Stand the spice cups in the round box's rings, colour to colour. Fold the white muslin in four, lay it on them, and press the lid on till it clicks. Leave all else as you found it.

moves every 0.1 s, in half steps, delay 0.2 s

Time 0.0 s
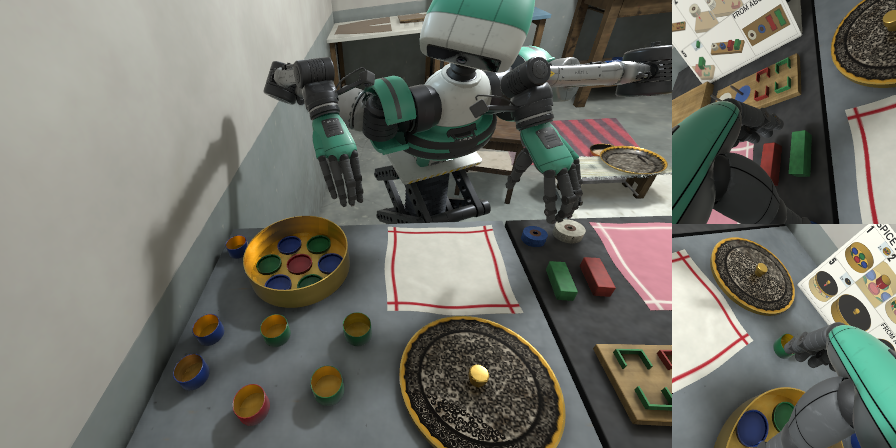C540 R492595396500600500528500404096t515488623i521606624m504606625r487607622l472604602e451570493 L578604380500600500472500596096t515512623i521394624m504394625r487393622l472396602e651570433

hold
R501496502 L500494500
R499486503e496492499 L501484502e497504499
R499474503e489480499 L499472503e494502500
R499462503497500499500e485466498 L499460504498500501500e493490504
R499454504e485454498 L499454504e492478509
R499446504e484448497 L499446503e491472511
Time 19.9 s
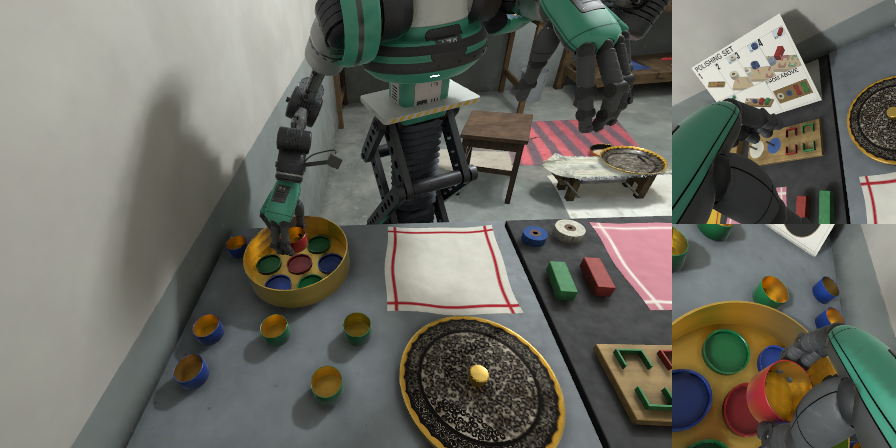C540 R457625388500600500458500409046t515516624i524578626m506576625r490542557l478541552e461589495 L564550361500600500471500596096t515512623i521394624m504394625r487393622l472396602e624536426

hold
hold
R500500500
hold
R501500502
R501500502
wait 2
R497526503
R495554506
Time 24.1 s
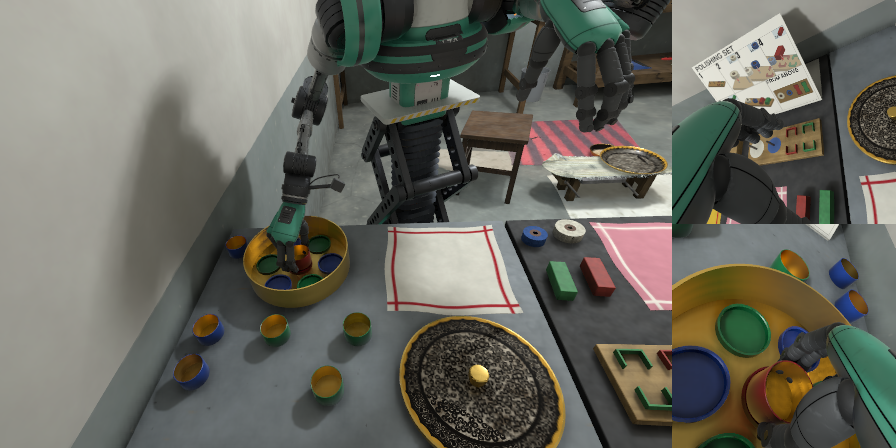C540 R456640389500600499458499409046t515516625i523577625m506576625r490542556l478541552e465590497 L564550362500600500471500596096t515512623i521394624m504394625r487393622l472396602e624537426

R501492502
hold
hold
hold
R502510499
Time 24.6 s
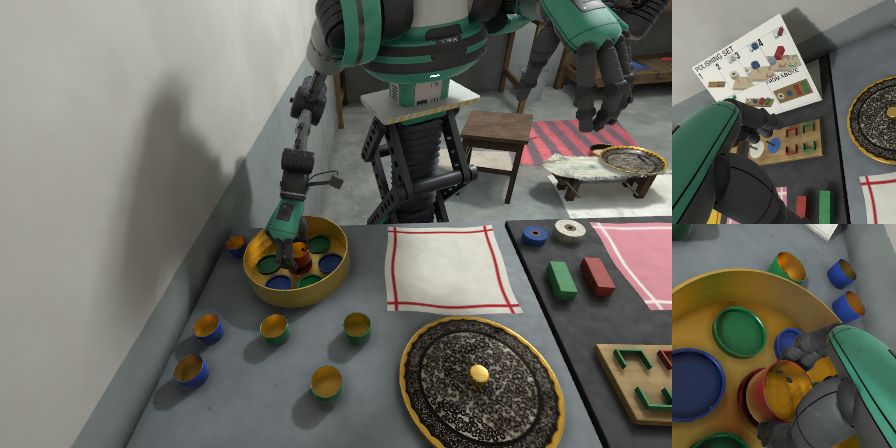C540 R456638389500600500458500409046t515516625i523578626m506576625r490542556l478541552e464590497 L564550362500600500471500596096t515512623i521394624m504394625r487393622l472396602e624536426

R502518499
R503522501
R500520500
R501518502
hold
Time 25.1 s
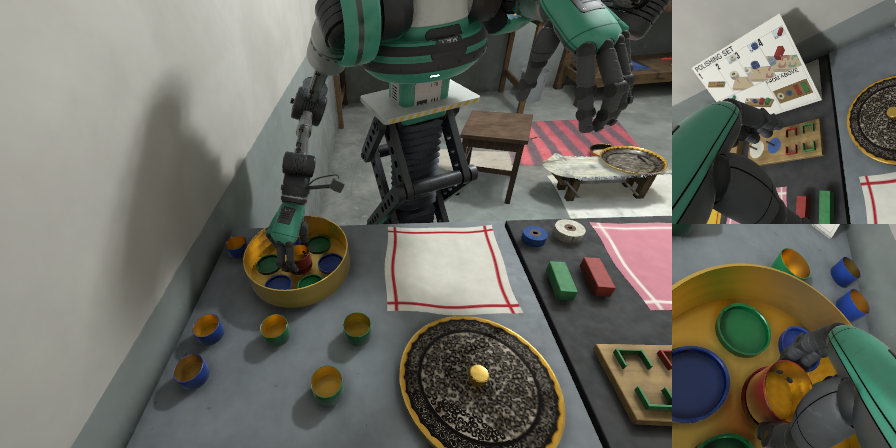C540 R456640389500600499458499409046t515516625i523577626m506575625r490542556l478541552e465590497 L564550361500600500471500596096t515512623i521394624m504394625r487393622l472396602e624536426

hold
R501508502
R499498503
R499490503
R499484503i499494499r499501499l500501499
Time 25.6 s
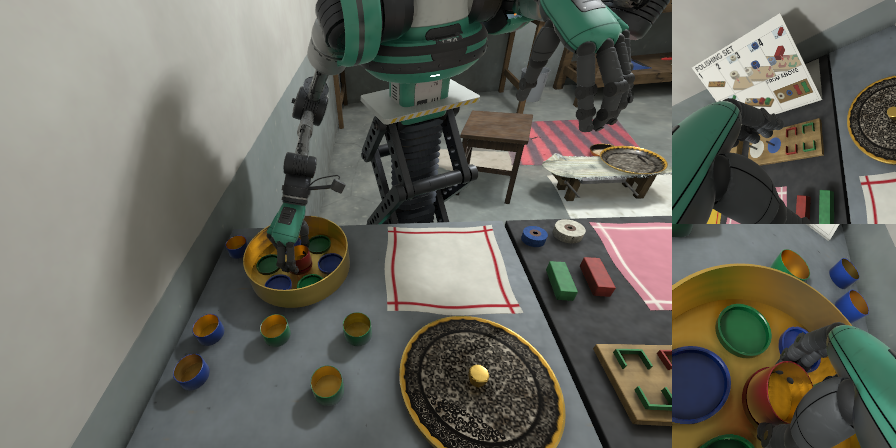C540 R456640389499600498458498409046t515516625i523577625m506575624r490542556l478541552e465590497 L564550362500600500471500596096t515512623i521394624m504394625r487393622l472396602e624537426

R501486502
hold
hold
hold
R499510498
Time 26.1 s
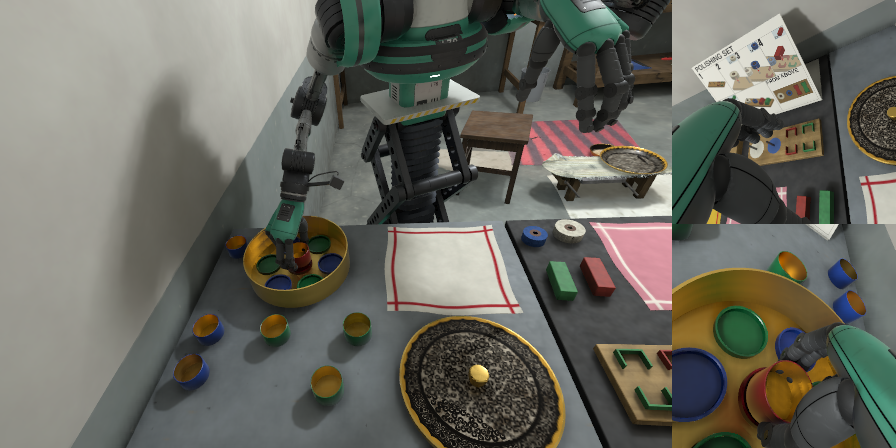C540 R456638389500600500458500409046t515516625i523577625m506576625r490543555l478542551e465590497 L564550361500600500471500596096t515512623i521394624m504394625r487393622l472396602e624536426

R500518500
R500516500
hold
hold
hold
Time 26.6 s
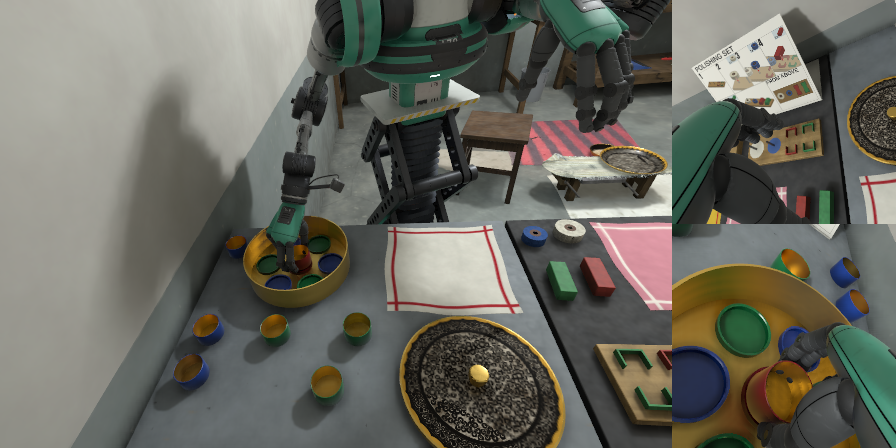C540 R456640389500600499458499409046t515516625i523577625m506576625r490543555l478542551e465590497 L564550362500600500471500596096t515512623i521394624m504394625r487393622l472396602e624536426

Rt501509499i500496500m500496499
Rt500503500i500499500m500499500
Rt500499500i500501500m500501500
Rt500499500i500502500m500502500
Rt500499500i500503500m500503500
Rt500498500i500503500m500504501
Rt500495500i500506500m500509501r500499501l500499501
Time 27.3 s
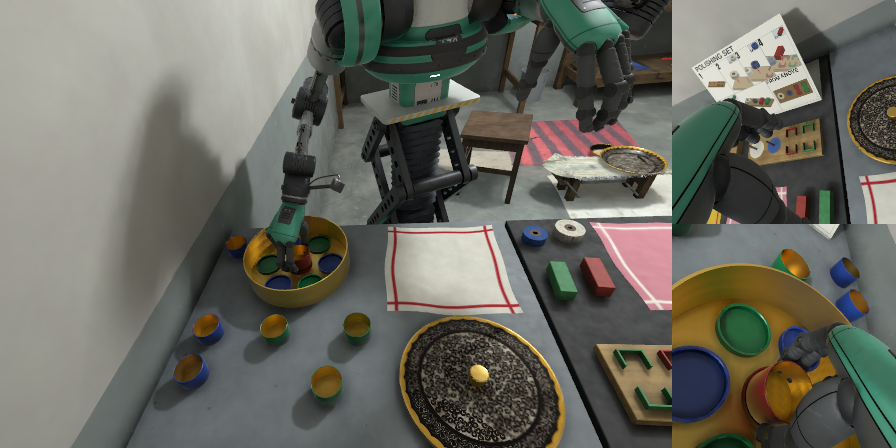C540 R456640389500600499458499409048t515514625i523578625m506576624r490543555l478542551e465590497 L564550362500600500471500596096t515512623i521394624m504394625r487393622l472396602e624536426

Rt500490500i500511500m500517501r500499502
Ri500508500m500520501r500499505l501498505
Rm500519501r500499504l501499504
Rm500503500r500499507l501499506
Rt500495499m500502500
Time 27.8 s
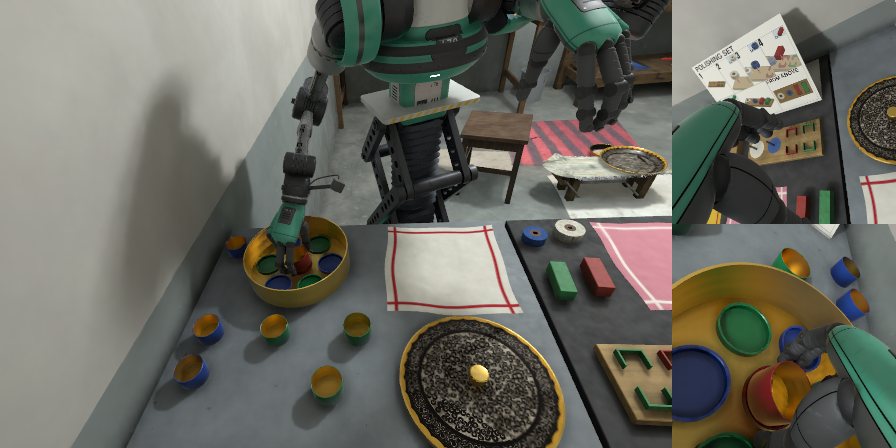C540 R456640389500600499458499409068t515507625i523589625m506590625r490542558l478541552e465590497 L564550362500600500471500596096t515512623i521394624m504394625r487393622l472396602e624536426

R501498502t500494499r500499505l501499504
R499478503m500501500r500500502l500500502
R497450499t500493499l500500501e482492497
R496422487500502500500t500497500m500499500e473496481
R494414468500504500500t500501500m500498500e468504458
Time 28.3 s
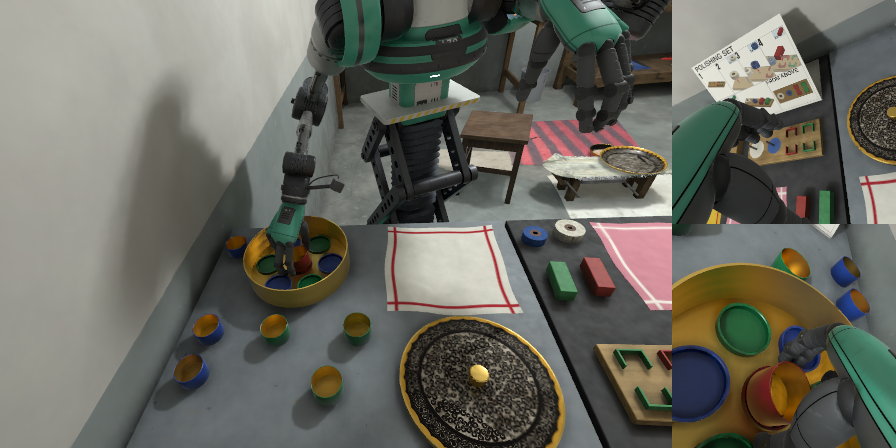C540 R456639389500600500458500409072t515504624i523590625m506592625r490540566l479539559e465590497 L564550361500600500471500596096t515512623i521394624m504394625r487393622l472396602e624537426

R489436437500506500500
R482468407500508500500
R479492391502512499500
R478498388501512502500
R480500389501512502500
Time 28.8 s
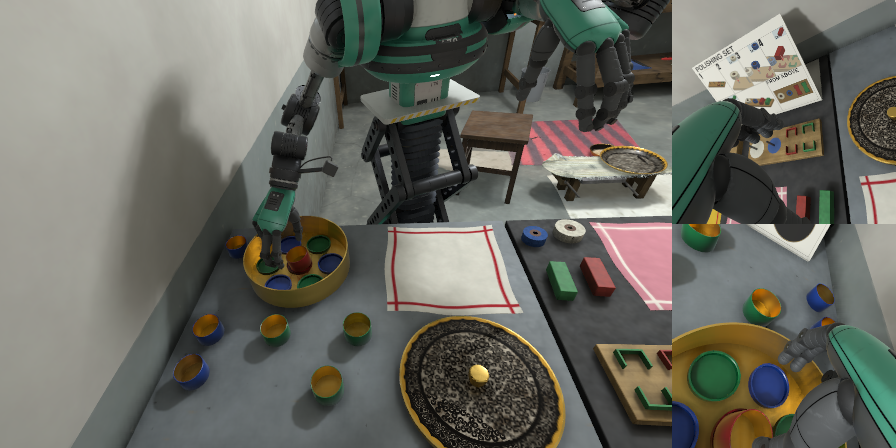C540 R454624378500600500454500411073t515503624i523590625m506591625r490541566l478539560e458593483 L564550362500600500471500596096t515512623i521394624m504394625r487393622l472396602e624536426

R481504391498510501500
R481514397498510501500
R482526407498510501500
R489540437
R496546468498504501500e507498477
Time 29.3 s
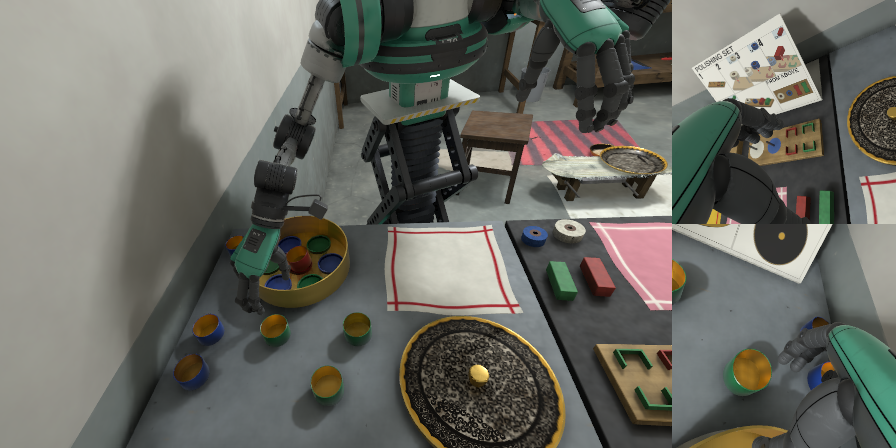C540 R448625351500600501446501416072t515503624i523590625m506590625r490541566l478539560e457594454 L564550361500600500471500596096t515512623i521394624m504394625r487393622l472396602e624536426

R500534492
R500514500
hold
hold
R502500499
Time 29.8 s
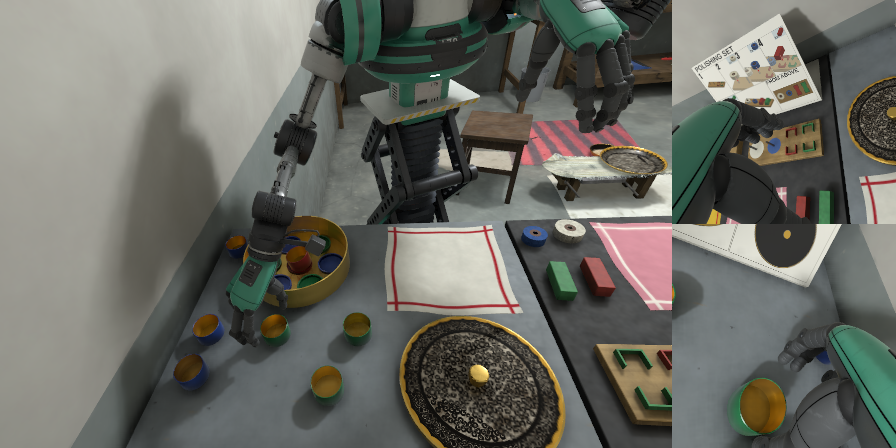C540 R447633342500600500443501418072t515503624i523590625m506590625r490541566l478539560e459594446 L564550361500600500471500596096t515512623i521394624m504394625r487393622l472396602e624536426

hold
R502502499t500505500i501496500m500497500
R507518502t500507500i501494500m500495500
R512534505i500494500m500495500
R512544505t500506500i500494500m500495500
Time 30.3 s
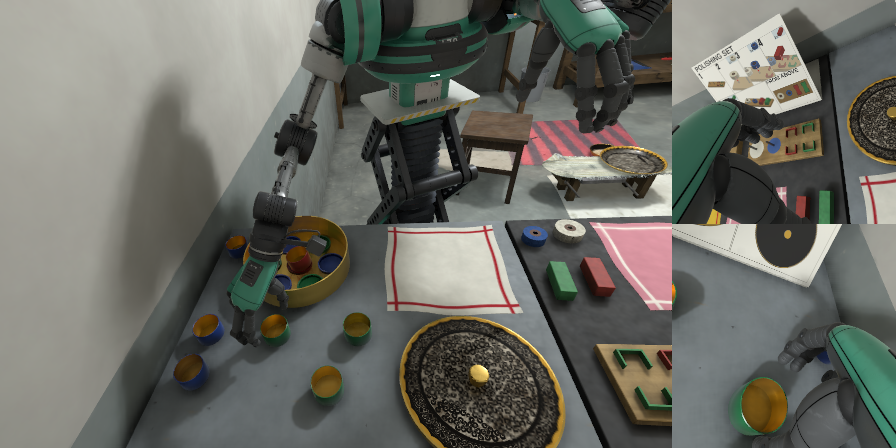C540 R447633342500600500443500418071t515504624i523589625m506590625r490541566l478539560e459594447 L564550361500600500471500596096t515512623i521394624m504394625r487393622l472396602e624536426

R504540501t500506500i500495500m500495500
R502526499i500495500m500495500
Rt500505500i500495500m500495500
Rt500504500i500495500m500495500
Rt500504500i500495500m500495500
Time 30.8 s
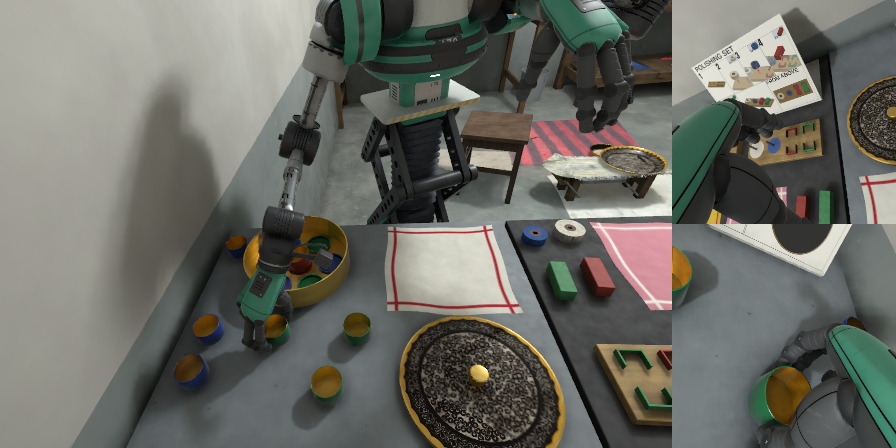C540 R449642342500600500443500418052t515513624i524580625m506582625r490541566l478539560e461595447 L564550361500600500471500596096t515512623i521394624m504394625r487393622l472396602e624536426

Rt500500501i499500500m501500500
Rt501505500i499499500m500499500
Rt501510499i499497500m500497499r500500497l501500497
Rt501512498i500495499m500495499
Rr500500497
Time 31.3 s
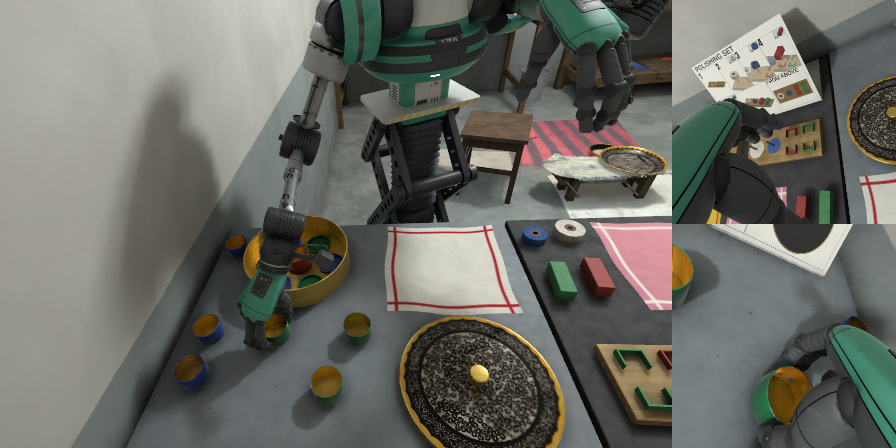C540 R449642342500600500443500418048t515515625i523577625m506579625r490541566l478539560e461595447 L564550361500600500471500596096t515512623i521394624m504394625r487393622l472396602e624536426

Rt500511499i500493499m500493499r500500497l501500498
Rl501500498
R500496500r500500497l500500498
R500476500t501512498r500501497l500500498
R498450501
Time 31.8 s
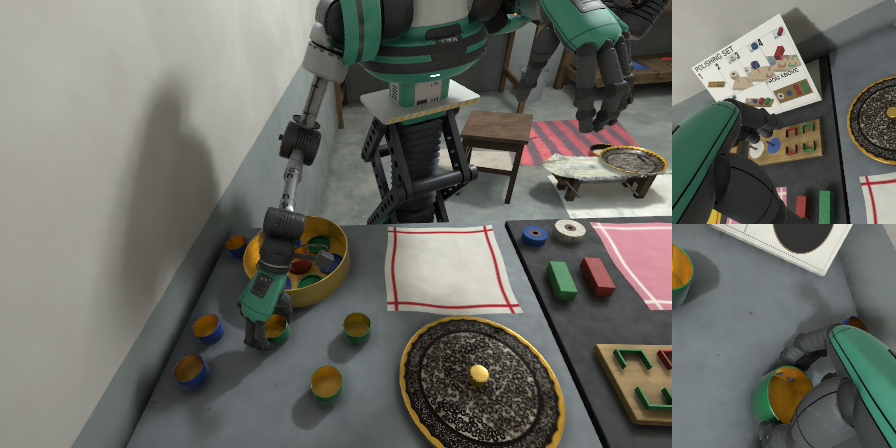C540 R449642342500600500443500418046t515516624i524575625m506578625r490540561l479539555e461595448 L564550361500600500471500596096t515512623i521394624m504394625r487393622l472396602e624536426

R497420505500498500500r500501497l500501498
R496408514500496500500
R488420543500486500500
R480450576502476499500r500501499l500501499
R474478598502470499500
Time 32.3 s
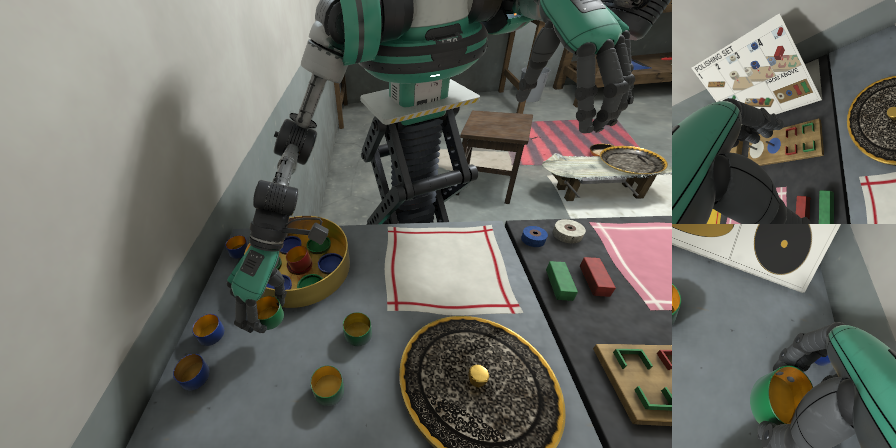C540 R448626344500600499444500417046t515516624i524575625m506578625r490541557l479540552e458594448 L564550361500600500471500596096t515512623i521394624m504394625r487393622l472396602e624536426

R473498607500468500500
R471508610500466500500
R471510610502466499500
R471508608501468497500
R471508603501468497500
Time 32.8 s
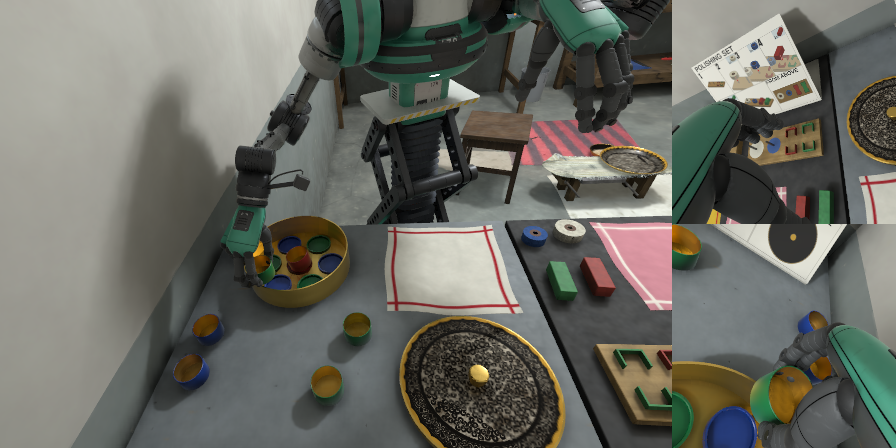C540 R442622368499600499468499405046t515516624i524575625m506578625r490542557l478541552e452591472 L564550361500600500471500596096t515512623i521394624m504394625r487393622l472396602e624536426

R477506587502474499500
R483504566500480500500
R490502537
hold
R500500500502498499500
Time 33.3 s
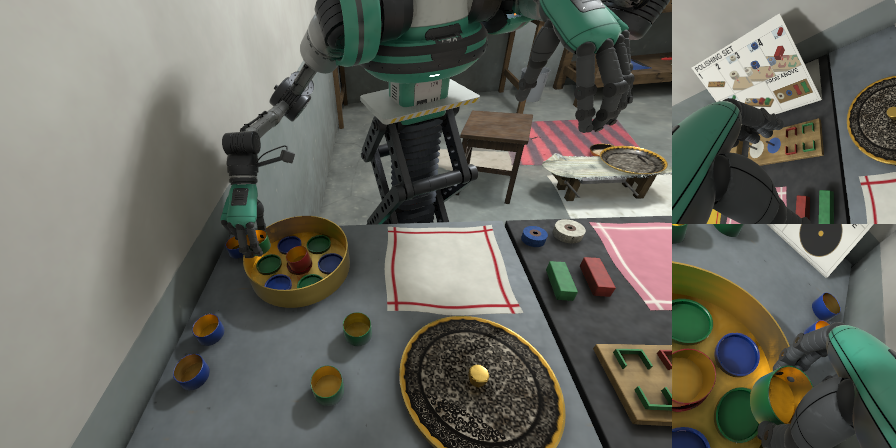C540 R436624390500600499491499400046t515516624i524575625m506578625r490542557l478541552e452583495 L564550362500600500471500596096t515512623i521394624m504394625r487393622l472396602e624536426

hold
hold
hold
R509526501
R517554501
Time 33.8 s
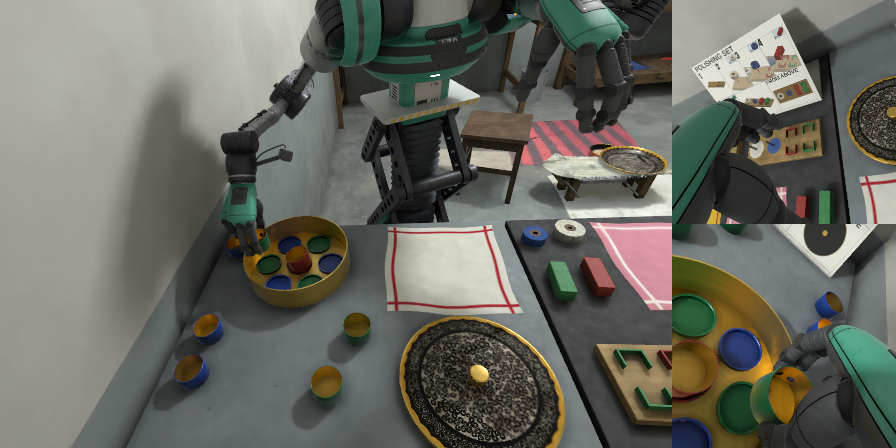C540 R436624390500600500492500400046t515516624i524575625m506578625r490542557l478541552e452582496 L564550361500600500471500596096t515512623i521394624m504394625r487393622l472396602e624536426

R515572502
R506570500
R502556499
R500540500
R500520500
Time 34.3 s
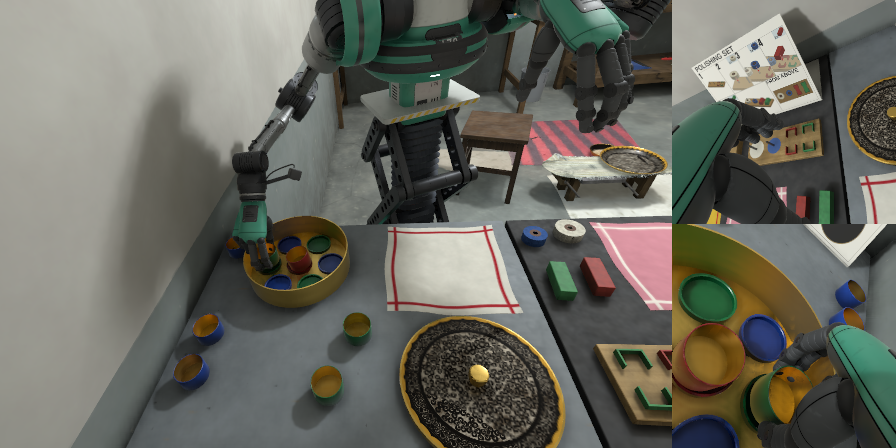C540 R438638390500600500492500400046t515516624i524575625m506578625r490542556l478541552e456585496 L564550361500600500471500596096t515512623i521394624m504394625r487393622l472396602e624536426

hold
hold
hold
R497510505
R496506508t503514499i499497500m500497501r499501499l500501499
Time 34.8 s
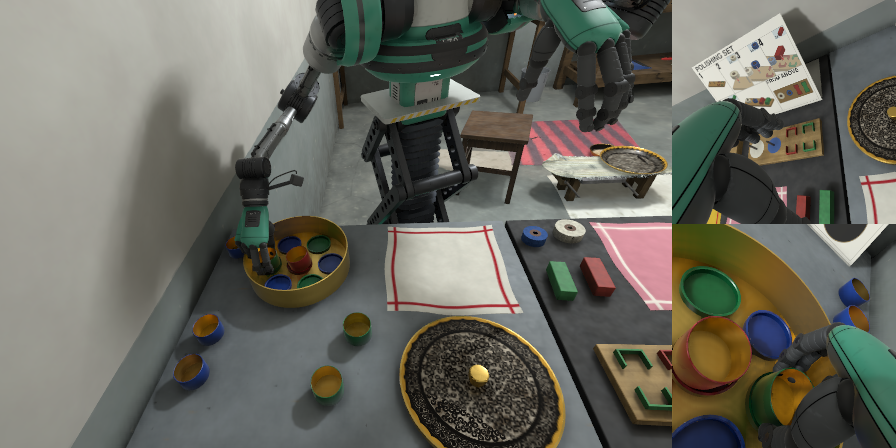C540 R438640390499600498492498400045t514515624i524574625m506576624r490542556l478541552e457586496 L564550362500600500471500596096t515512623i521394624m504394625r487393622l472396602e624536426

R495510506
R497514505
hold
hold
hold
